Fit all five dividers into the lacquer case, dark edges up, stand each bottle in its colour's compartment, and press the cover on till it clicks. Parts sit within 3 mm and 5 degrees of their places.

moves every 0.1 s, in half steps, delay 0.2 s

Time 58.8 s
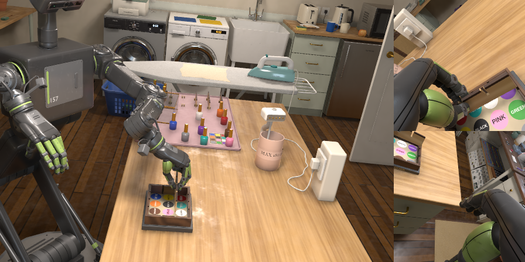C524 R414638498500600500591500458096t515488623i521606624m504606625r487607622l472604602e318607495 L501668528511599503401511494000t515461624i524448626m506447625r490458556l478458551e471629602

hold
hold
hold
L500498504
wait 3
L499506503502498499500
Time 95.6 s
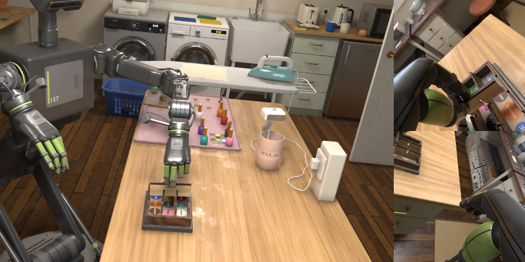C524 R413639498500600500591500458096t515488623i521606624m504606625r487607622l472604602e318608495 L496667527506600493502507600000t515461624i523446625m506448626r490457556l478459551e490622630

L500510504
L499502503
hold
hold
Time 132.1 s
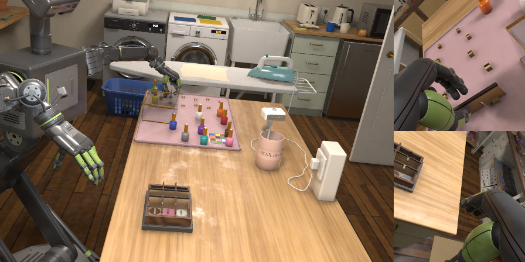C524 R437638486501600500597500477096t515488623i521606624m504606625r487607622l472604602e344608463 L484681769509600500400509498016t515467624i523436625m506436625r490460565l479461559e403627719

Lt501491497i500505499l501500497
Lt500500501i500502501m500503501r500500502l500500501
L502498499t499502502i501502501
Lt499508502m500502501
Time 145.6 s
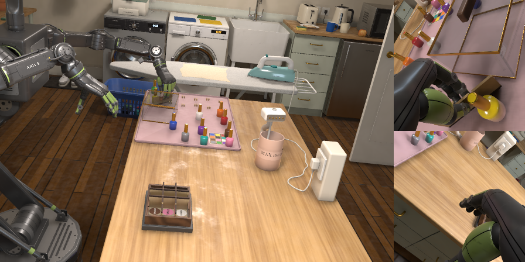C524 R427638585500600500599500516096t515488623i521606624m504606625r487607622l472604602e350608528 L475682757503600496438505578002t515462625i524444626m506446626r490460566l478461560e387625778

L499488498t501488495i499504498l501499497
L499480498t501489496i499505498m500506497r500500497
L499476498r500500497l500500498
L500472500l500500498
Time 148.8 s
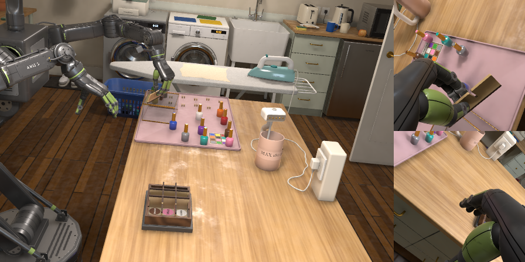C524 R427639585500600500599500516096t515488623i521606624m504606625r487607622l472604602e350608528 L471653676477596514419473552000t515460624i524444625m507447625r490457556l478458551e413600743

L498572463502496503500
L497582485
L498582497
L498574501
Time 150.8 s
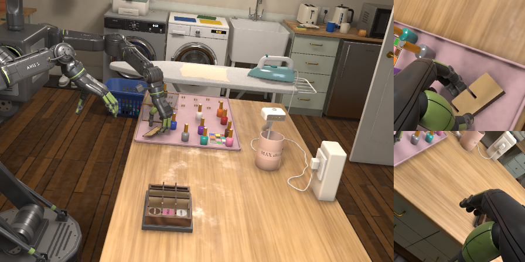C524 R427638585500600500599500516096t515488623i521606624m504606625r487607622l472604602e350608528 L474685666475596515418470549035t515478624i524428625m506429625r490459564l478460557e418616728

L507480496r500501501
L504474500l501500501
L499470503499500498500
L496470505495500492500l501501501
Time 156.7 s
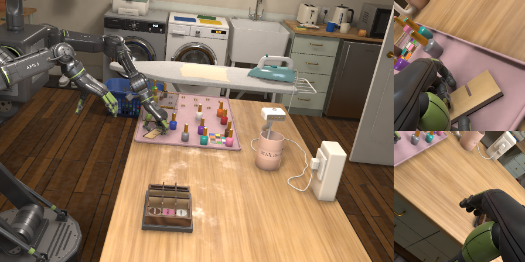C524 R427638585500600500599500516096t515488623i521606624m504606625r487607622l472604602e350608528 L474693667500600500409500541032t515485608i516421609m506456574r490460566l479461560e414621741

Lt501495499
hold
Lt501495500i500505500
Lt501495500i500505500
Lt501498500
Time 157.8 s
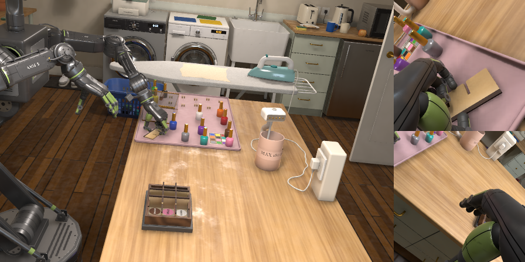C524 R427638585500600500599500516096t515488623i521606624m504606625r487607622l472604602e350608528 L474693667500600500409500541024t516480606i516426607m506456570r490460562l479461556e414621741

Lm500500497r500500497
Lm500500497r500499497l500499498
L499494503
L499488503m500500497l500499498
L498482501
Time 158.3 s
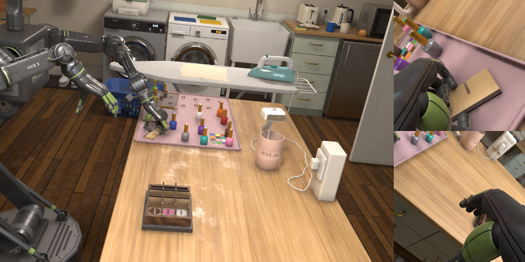C524 R427639585500600500599500516096t515488623i521606624m504606625r487607622l472604602e350608528 L474693667500600500409500541024t516480607i517427608m506456567r490460559l479459553e414621741

L497480502r499499499
L497478502
L498476501
L498474501
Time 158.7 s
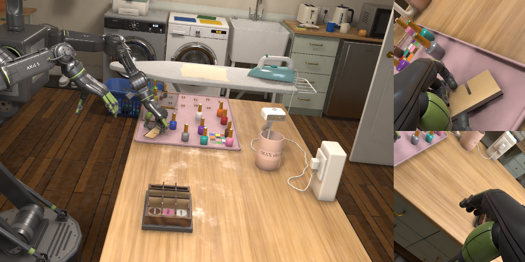C524 R427638585500600500599500516096t515488623i521606624m504606625r487607622l472604602e350608528 L474689667500600500409500541024t516481607i517427608m506456565r490459558l479459552e414619742

L498474501
L498484501
hold
hold
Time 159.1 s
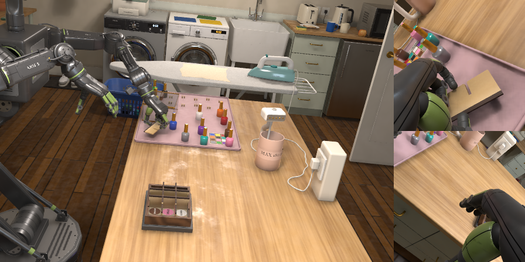C524 R427638585500600500599500516096t515488623i521606624m504606625r487607622l472604602e350608528 L474685667500600499409500541024t516481607i517427608m506456565r490459558l479459552e414617742

L497484502
L498468504
L499446506e497468507
L495426508e495456510
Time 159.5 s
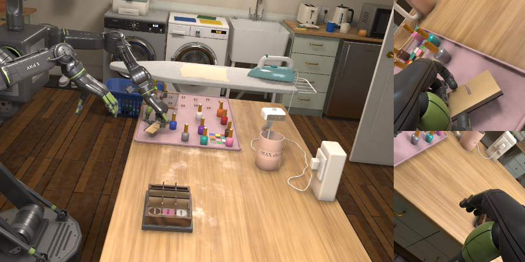C524 R427639585500600500599500516096t515488623i521606624m504606625r487607622l472604602e350608528 L474683667500600500409500541024t516481607i517427608m506456565r490459558l479459552e414615743

L492408517500498500500e490450518
L489406531500494500500e484450527
L483418551500490500500
L476440573500486500500
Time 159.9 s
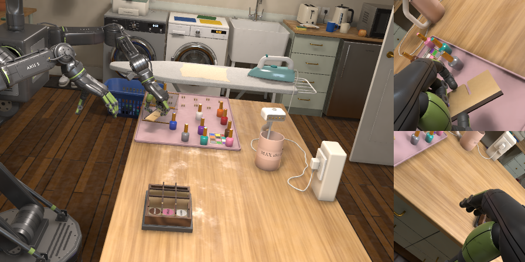C524 R427639585500600501599500516096t515488623i521606624m504606625r487607622l472604602e350608528 L473663671500600500408501539024t516481607i517427608m506456565r490459558l479459552e411604747

L472466589498484501500
L470490598499482503500
L470500601501480502500e451498568
L470500601500480500500e445498566
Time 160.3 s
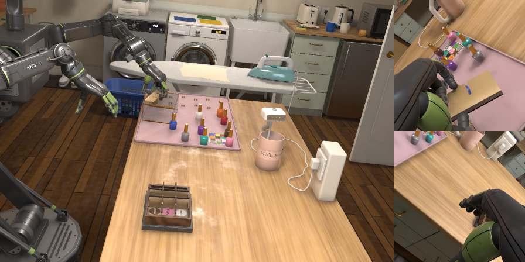C524 R427638585500600501599500516096t515488623i521606624m504606625r487607622l472604602e350608528 L468655686500600499404501530024t516480607i517427608m506456565r490459558l479459552e403601762

L469502599500482500500e441504564
L469506596500482500500e442508557
L475522583498484501500
L480536565499488503500
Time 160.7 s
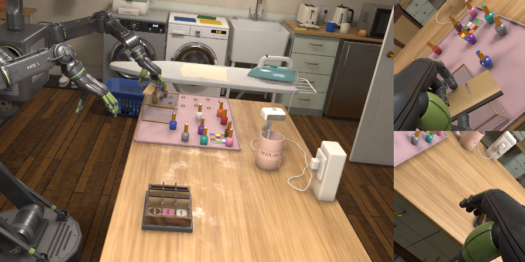C524 R427639585500600501599500516096t515488623i521606624m504606625r487607622l472604602e350608528 L461656708501600499401501515024t516480607i517427608m506456565r490459558l479459552e390602776

L488538536501492502500
L494528513
L499514503
L500502500
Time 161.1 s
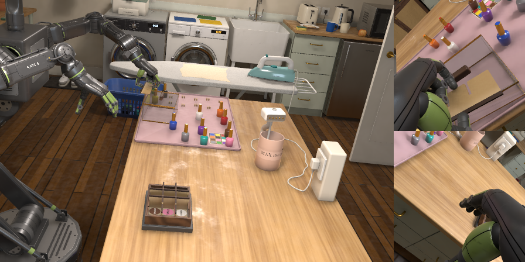C524 R427638585500600500599500516096t515488623i521606624m504606625r487607622l472604602e350608528 L458664720500600499400500507024t516480607i517427608m506456565r490459558l479459552e384606781

L497498499
hold
hold
L498504501496500500500
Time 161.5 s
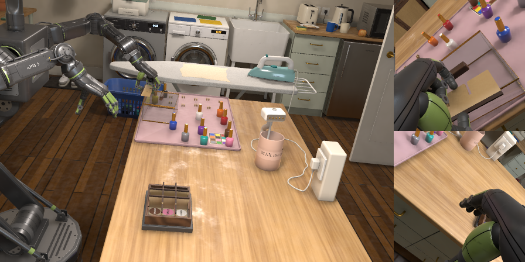C524 R427638585500600500599500516096t515488623i521606624m504606625r487607622l472604602e350608528 L458665720500600499400500507024t516480607i517427608m506456565r490459558l479459552e384606781

L499510503492500498500
L500514504489500498500
L499516503488500500500
L499518503491500501500
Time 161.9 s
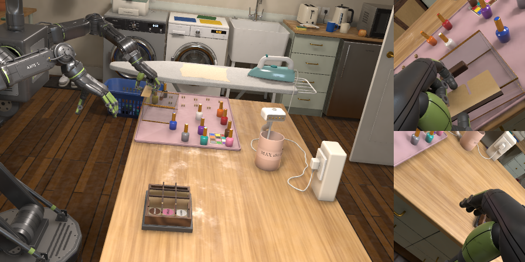C524 R427638585500600500599500516096t515488623i521606624m504606625r487607622l472604602e350608528 L458667720501600494400501507024t516480607i517427608m506456565r490459558l479459552e383608782

L498516501t500497500i500504499r500499500
L498508501t500499500i500501500
Lt500501500i500499500r500501500
L497498499t499503500i500496500r500501500
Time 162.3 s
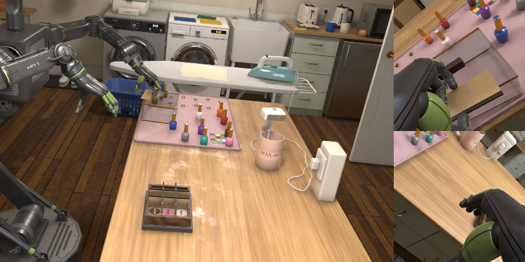C524 R427638585500600500599500516096t515488623i521606624m504606625r487607622l472604602e350608528 L458670720500599490400501507024t516481607i516427608m506456565r490458558l479459552e382610783

Lt499505503i500495500
Lt499504501i499495501m500500503r500500502l500501502
Lt500502501m500500506
Lm500501507r500499504l500501505
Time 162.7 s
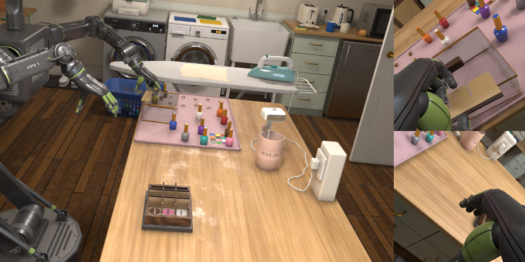C524 R427638585500600500599500516096t515488623i521606624m504606625r487607622l472604602e350608528 L458670720500599490400501507030t515484608i517423608m506456565r490459558l479459552e382610783

Lm500500506r500500504l500501504
Lm500500504r500500504l500501504
Lr500500502l501501503
Lr500500502l501500502
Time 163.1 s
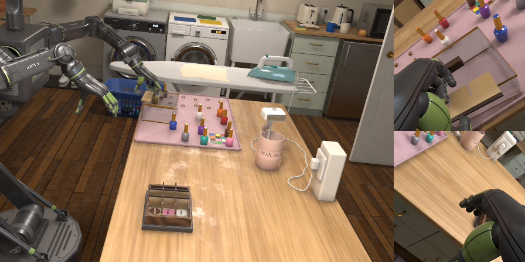C524 R427638585500600500599500516096t515488623i521606624m504606625r487607622l472604602e350608528 L458671720500599490400501507032t516485608i516421609m506456573r490459563l478461557e382610783

hold
L498496501
L498484501r500501501
L498472501
L498460501
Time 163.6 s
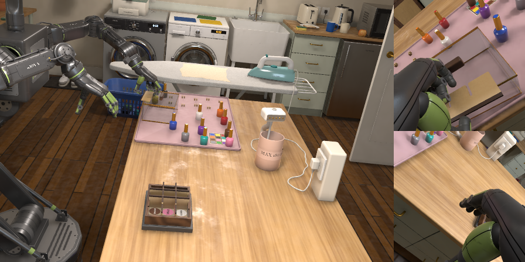C524 R427638585500600500599500516096t515488623i521606624m504606625r487607622l472604602e350608528 L458669720500599490400501507032t516485608i516421609m506456574r490459565l479461559e382610783

L498450501
L498454501e497478499
L497466499
L497482499
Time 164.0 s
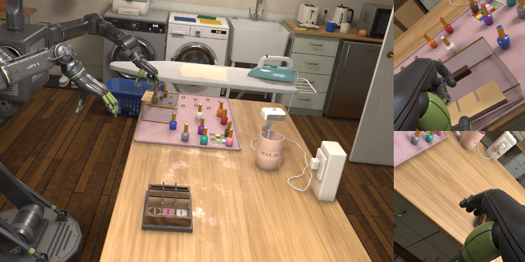C524 R427638585500600500599500516096t515488623i521606624m504606625r487607622l472604602e350608528 L458659720500599490400501507032t516485608i516421609m506456574r490460566l479461559e381606783

L498494501
hold
hold
hold
Lt501502503i500497505m500500504
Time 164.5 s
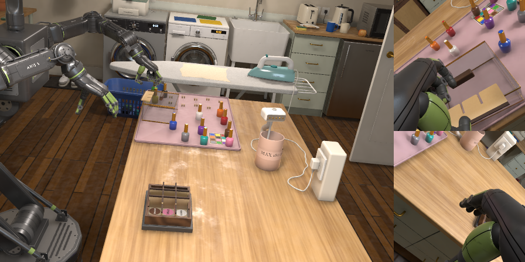C524 R427638585500600500599500516096t515488623i521606624m504606625r487607622l472604602e350608528 L458658720500599490400501507032t516485609i516421609m506456574r490460566l479461559e381605783

Lt502509511i502488513m499495523
Lt502518515i502479515m499472544
Lt497522511i504478509m500448545
Lt499517504i506490503m501447528
Lt499510500i505496500
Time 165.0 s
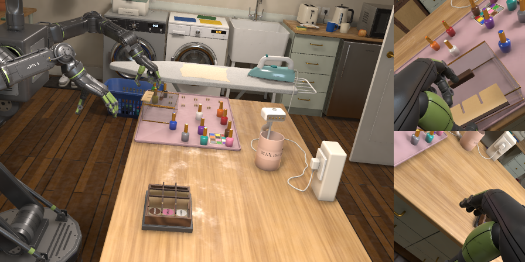C524 R427638585500600500599500516096t515488623i521606624m504606625r487607622l472604602e350608528 L458658720500599490400501507081t516505624i519397624m505422622r490460566l479461559e381605783

Lt500505499i504498500m501482500
hold
Li501499500m500495500
hold
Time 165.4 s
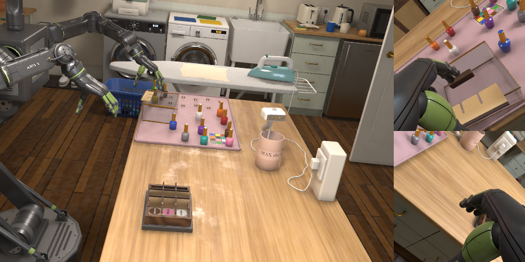C524 R427638585500600500599500516096t515488623i521606624m504606625r487607622l472604602e350608528 L458658720500599490400501507096t515512623i524394624m506395625r490460566l479461559e381605783

hold
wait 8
L496494500500500496500t500486502i500508501m500508500
L496492500501500490500t500482502i500512501m500512500
L494494502502500484500t500484501i500513501m500512500
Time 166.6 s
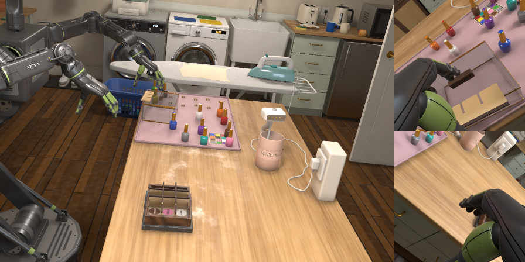C524 R427638585500600500599500516096t515488623i521606624m504606625r487607622l472604602e350608528 L458658720501599490400502507096t515510623i524396625m506395625r490460566l479461559e381605784

L492496503500500478500t500489500i500512500m500512500
L491498504500498471500t500488500i500512500m500512500
L489498505500498467500t500485500i500511500m500512500
L488500503502500466500t500486500i500511500m500512500
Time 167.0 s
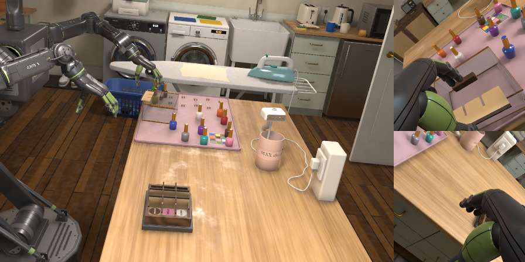C524 R427638585500600500599500516096t515488623i521606624m504606625r487607622l472604602e350608528 L458657721521597491403521506060t515489625i524415626m506414625r490460566l479461559e376608786

L487500501502500466500t500490500i500512500m500512500
L486500500500498467500t500491500i500512500m500512500
L484500501500498467500t500502500i500505500m500505500
L484502501500498464500t500496499i500502499m500502499r500500499l500500499
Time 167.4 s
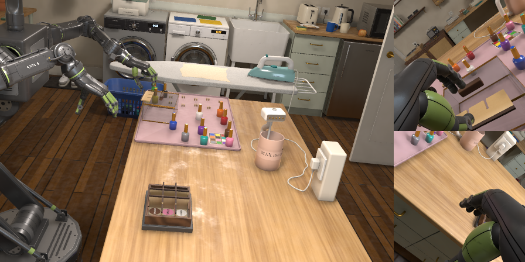C524 R427638585500600500599500516096t515488623i521606624m504606625r487607622l472604602e350608528 L456657721542590492410543506035t515477625i524427626m506426625r490460566l479461559e370614789

L482502502500498464500t500497500i500504500m500505500r500500501l500500501
L479502501500498467500t500496499i500503499m500502499r500499500l500500499
L481502500500498467500t500495499i500504500m500503500r500499498l500500498e491518504
L483504499501498468500t500499500m500502500r500500501l501500500
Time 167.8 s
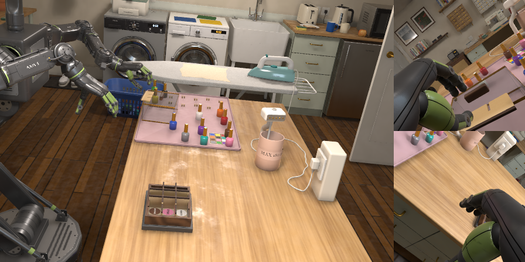C524 R427638585500600500599500516096t515488623i521606624m504606625r487607622l472604602e350608528 L453657721567574493426567505026t515473624i524432625m506432625r490459566l479461559e366620791

L484502498501500473500t500498500m500502500r500501500l500500501
L488504500500500481500t500496499i500502499m500503499r500500498l500500499
L494504502500500488500t500502500i500499500m500499500r500500501l500500501
L497502499t500498500i500501500m500501500r499500500l501500500
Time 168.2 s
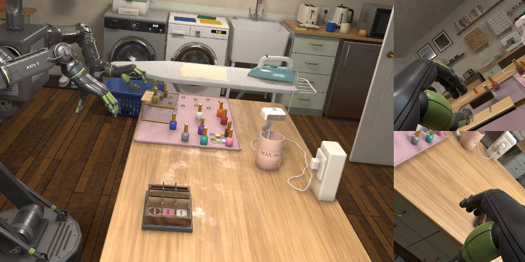C524 R427638585500600500599500516096t515488623i521606624m504606625r487607622l472604602e350608528 L450658721579561494439579505021t515470623i524435625m506434624r490460564l479461558e365623791

Lt500497500i500502500m500502500r500500498l500499498
Lr500500497l501500497
Lt500503501i500499501m500499501r500500501l500500501
L498500501i500498501r500500502
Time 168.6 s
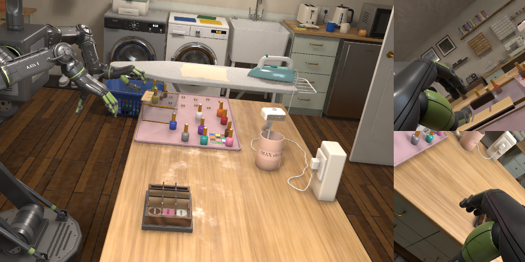C524 R427638585500600500599500516096t515488623i521606624m504606625r487607622l472604602e350608528 L450658721579560493440580505017t515468623i524436625m506435624r490460563l479460557e365624791

L500508500500498500500r500500502l500500502
L503520501r500500501l500500501
L506534501500498500500
L510540501500498500500
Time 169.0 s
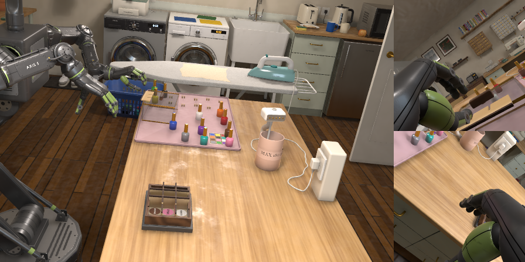C524 R427638585500600500599500516096t515488623i521606624m504606625r487607622l472604602e350608528 L451661721579560494440580504024t515472625i524434626m506433625r490460566l479461559e366625790

L514532500
L517522501
L521510499
L521500499
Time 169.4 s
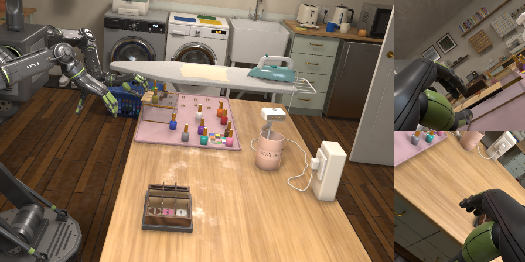C524 R427638585500600500599500516096t515488623i521606624m504606625r487607622l472604602e350608528 L454668721579560495440580504024t515473625i524434626m506433625r490460566l479461560e370629788

L513490499
L504484500
L498482501e501488502
L497482502
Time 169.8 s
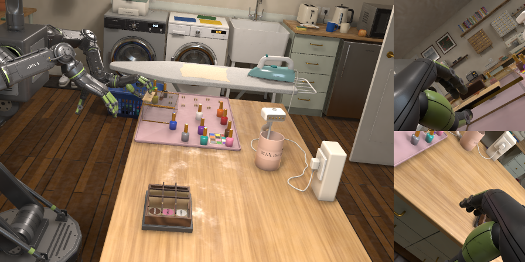C524 R427638585500600500599500516096t515488623i521606624m504606625r487607622l472604602e350608528 L457667721579561495440580504024t515473625i524434626m506433625r490460566l479461560e371629787

L498482501
L498484501
L500484500
L502486499t500494500i500506500m500505500
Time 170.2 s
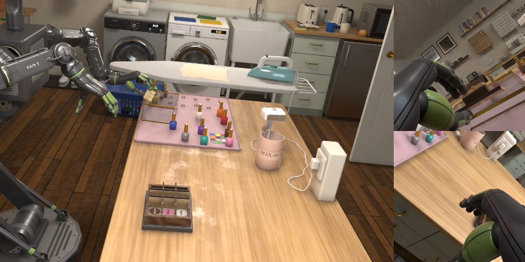C524 R427638585500600500599500516096t515488623i521606624m504606625r487607622l472604602e350608528 L457663721579561495440580504024t515473625i524434626m506433625r490460566l479461560e371627788

L500492500
L496500500t500494500i500506500m500506500
L494504502t500494500i500506500m500506500
L494504502t500495500i500506500m500505500
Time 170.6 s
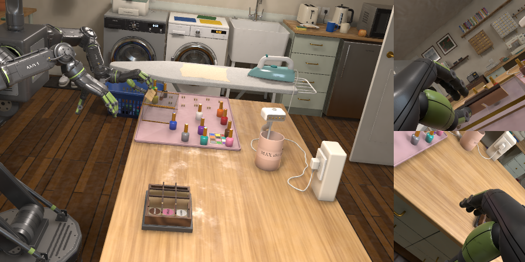C524 R427638585500600500599500516096t515488623i521606624m504606625r487607622l472604602e350608528 L457662721579561495440580504013t515467625i524440626m506439626r490460566l479461560e371626788

L494504502t500495500i500506500m500506500
L496504500t500494500i500507500m500506500
L496502500t500494500m500506500
L496502500t500497499i499503499m500501499
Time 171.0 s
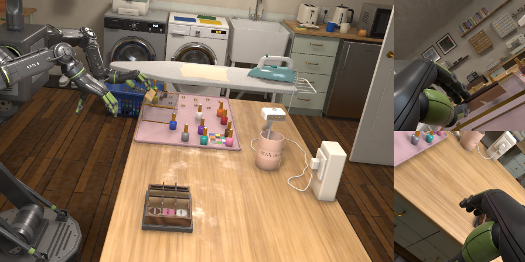C524 R427638585500600500599500516096t515488623i521606624m504606625r487607622l472604602e350608528 L456663721580560495440580504002t515462625i524446626m506445626r490460566l479461560e370627788

Lt500492497i499504498m500502498r500500499l500500499
Lt501487495i498505497m500503497r500500497l501500497
Lt502485494i499503498
Li499503498r500500497
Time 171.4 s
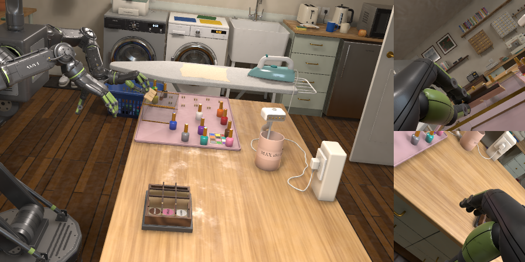C524 R427638585500600500599500516096t515488623i521606624m504606625r487607622l472604602e350608528 L456664721580560495440580504000t515463625i523449626m506447625r490460564l479461558e370627788

Lt502487495i499503498r500500497l501500497
Li499503498
L498496501
L498488501i500503498r500500497l500500498
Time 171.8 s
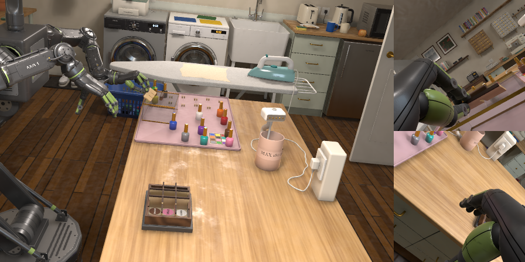C524 R427638585500600500599500516096t515488623i521606624m504606625r487607622l472604602e350608528 L456664721580560495440580504000t515463625i523449626m506447624r490460561l479461555e370627788

L498478501
L498472501500500504500
L500470500501500509500i499503498r500499498l500499498
L500472500501500516500
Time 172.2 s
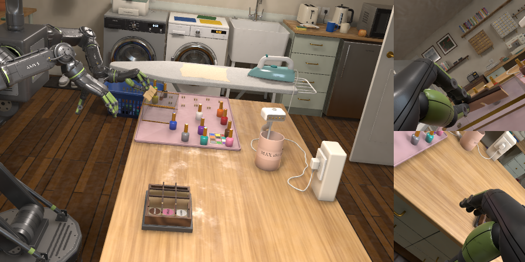C524 R427638585500600500599500516096t515488623i521606624m504606625r487607622l472604602e350608528 L456660721579562495438579504000t514462624i524449626m506446625r490460559l479461553e369625789

L500478500501500521500
L500482500502500525500t503487496i500502498r499499499l500499499
L503482501503500527500
L503482501501500528500e507466500
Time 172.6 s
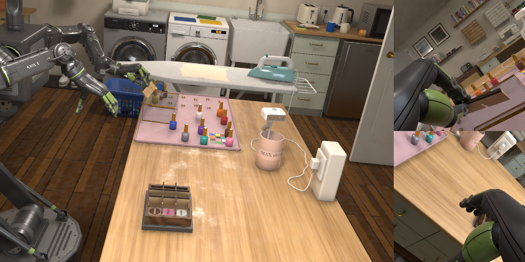C524 R427638585500600500599500516096t515488623i521606624m504606625r487607622l472604602e350608528 L456655721566575496426567504000t514462624i523450626m506446625r490459557l478459551e369621790

L502484499502500529500t504487496i499502498r500498499l500499500
L502486499502500529500
L503486501502500529500
L501486502502500529500
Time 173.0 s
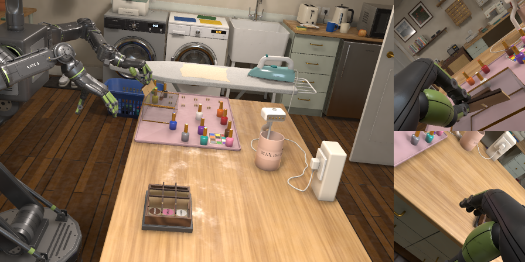C524 R427638585500600500599500516096t515488623i521606624m504606625r487607622l472604602e350608528 L456653721549587497413549505000t514462625i523450626m506446625r490457556l478458551e371614789

L501486502502500532500
L503486501502500532500
L503484498502500529500
L502486499501500528500
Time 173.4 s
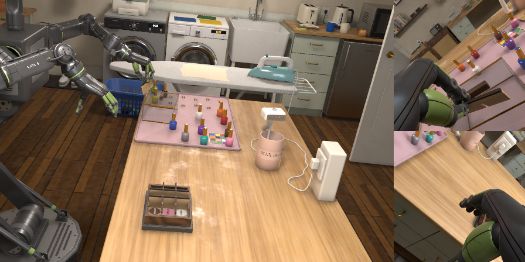C524 R427638585500600500599500516096t515488623i521606624m504606625r487607622l472604602e350608528 L456651721527596499404527506000t514462625i523450626m506446625r490457556l478458551e375608787

L500488500500500526500
L500490500501500521500
L500492500501500513500
hold
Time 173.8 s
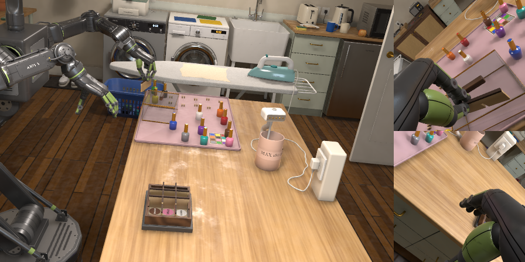C524 R427638585500600500599500516096t515488623i521606624m504606625r487607622l472604602e350608528 L456649721509600499401509506000t514462625i523450626m506446625r490457556l478458551e380604784

hold
hold
L506504501e506494494
L517512501
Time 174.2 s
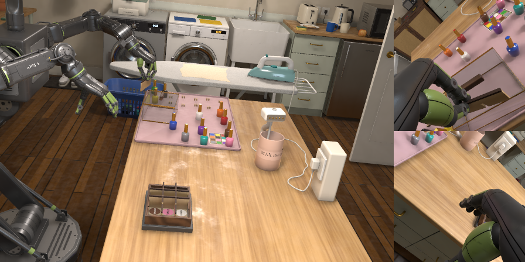C524 R427638585500600500599500516096t515488623i521606624m504606625r487607622l472604602e350608528 L456649721508600499401508506000t514462625i523450626m506446625r490457556l478458551e380603783

L528520499
L534528497503500501500
L531530499t505486495i499502498
L521528499
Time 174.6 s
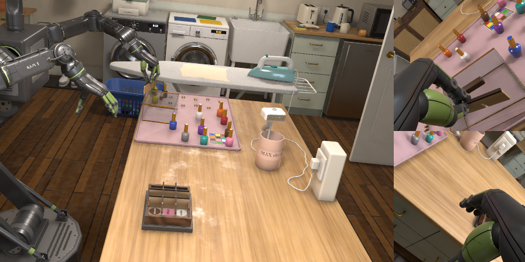C524 R427638585500600500599500516096t515488623i521606624m504606625r487607622l472604602e350608528 L462653720507600500400507506000t514462625i523450626m506446625r490457556l478458551e384604781

L509522499
L501514502t503490497i501498500m500503499
Lt501497499i500501500m500501500
Lt500501500i500499500m500499500
